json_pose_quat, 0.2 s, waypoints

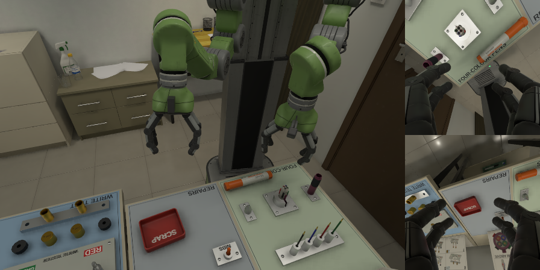R 478 -404 174, 27 -8 -96, 14 99 -4, 78, tips 18 -50 147, 18 43 147, -18 43 147, -18 -43 147. L 485 -107 124, 0 0 -100, -56 -83 0, 78, tips 18 51 147, 18 -44 147, -18 -44 147, -18 44 147. Base. Camera 903 -391 564, -76 10 -65, 14 99 0
{"right": {"position": [0.478, -0.404, 0.174], "rotation": [0.137, 0.068, 0.988, -0.032], "gripper": 0.078, "thumb": [0.018, -0.050, 0.147], "index": [0.018, 0.043, 0.147], "middle": [-0.018, 0.043, 0.147], "ring": [-0.018, -0.043, 0.147]}, "left": {"position": [0.485, -0.107, 0.124], "rotation": [0.000, -0.955, 0.295, 0.003], "gripper": 0.078, "thumb": [0.018, 0.051, 0.147], "index": [0.018, -0.044, 0.147], "middle": [-0.018, -0.044, 0.147], "ring": [-0.018, 0.044, 0.147]}, "base": [0.000, 0.000, 0.000]}

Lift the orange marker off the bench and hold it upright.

{"right": {"position": [0.477, -0.405, 0.173], "rotation": [0.138, 0.067, 0.988, -0.031], "gripper": 0.058, "thumb": [0.018, -0.036, 0.147], "index": [0.018, 0.036, 0.147], "middle": [-0.018, 0.036, 0.147], "ring": [-0.018, -0.036, 0.147]}, "left": {"position": [0.486, -0.137, 0.124], "rotation": [0.002, -0.900, 0.437, 0.000], "gripper": 0.065, "thumb": [0.018, 0.047, 0.147], "index": [0.018, -0.036, 0.147], "middle": [-0.018, -0.036, 0.147], "ring": [-0.018, 0.036, 0.147]}, "base": [0.000, 0.000, -0.001]}
